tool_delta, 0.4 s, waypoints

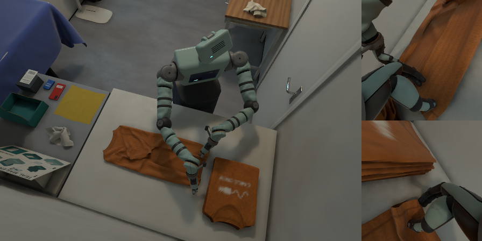R 89 1300 174, 0 100 4, 10 4 -99, 40, tips 12 13 104, 18 66 105, 3 65 105. L 156 1299 377, -1 100 0, 62 0 79, 40, tips 13 -13 105, 18 -65 105, 4 -65 105. Base. Camera 1315, 1 91 42, 100 -1 0

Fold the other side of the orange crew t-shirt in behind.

R500495502500500500485t500507500i500491500m500492500 L500495503500499499485t500492500i500508500m500508500 B500500500
